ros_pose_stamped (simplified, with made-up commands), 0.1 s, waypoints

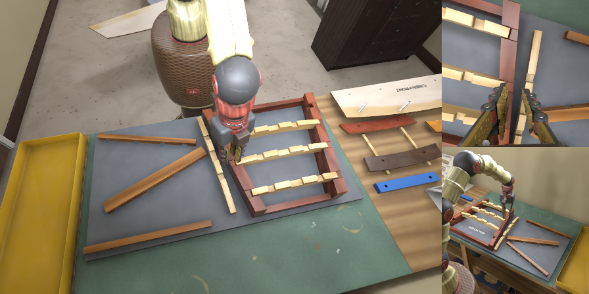R 652 140 136, 0 0 -100, 48 -88 0, 24. Base. Camera 942 99 684, -51 2 -86, 4 100 1
pose: {position: {x: 0.6516, y: 0.1400, z: 0.1356}, orientation: {x: -0.969, y: -0.249, z: -0.003, w: 0.001}}
gripper: {position: 0.0243}
base: {forward: 0.0000, left: 0.0000, turn_left: 0.000}

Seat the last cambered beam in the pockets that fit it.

pose: {position: {x: 0.6680, y: 0.1207, z: 0.1307}, orientation: {x: -0.984, y: -0.176, z: -0.002, w: 0.001}}
base: {forward: 0.0005, left: -0.0006, turn_left: 0.000}
